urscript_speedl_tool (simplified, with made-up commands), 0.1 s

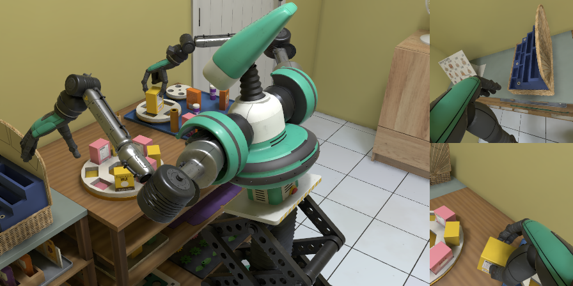R -212 776 1646, -11 95 -29, -94 0 35, 38, tips 15 20 124, 24 73 125, 6 73 125, -10 42 56, -22 41 51. L -397 665 1039, 1 100 -1, 100 -1 -2, 96, tips 15 12 123, 21 -106 124, 4 -106 125, -13 -107 122, -28 -104 102. Base. Camera 1753, 1 52 86, 100 -2 0

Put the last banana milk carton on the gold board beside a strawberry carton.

right: speedl(in_tool([0.206, 0.085, 0.069, 0.06, -0.06, -0.45]), a=5)
right: rq_move(194)
right: set_thumb([0.000, 0.000, 0.000])
right: set_index([0.000, 0.000, 0.000])
right: set_middle([0.000, 0.000, 0.000])
right: set_ring([0.000, 0.000, 0.000])
right: set_little([0.000, 0.000, 0.000])
left: speedl(in_tool([0.000, 0.000, 0.000, 0.00, 0.00, 0.00]), a=5)
left: rq_move(0)
left: set_thumb([0.000, 0.000, 0.000])
left: set_index([0.000, 0.000, 0.000])
left: set_middle([0.000, 0.000, 0.000])
left: set_ring([0.000, 0.000, 0.000])
left: set_little([0.000, 0.000, 0.000])
set_base([0.000, 0.000, 0.00])
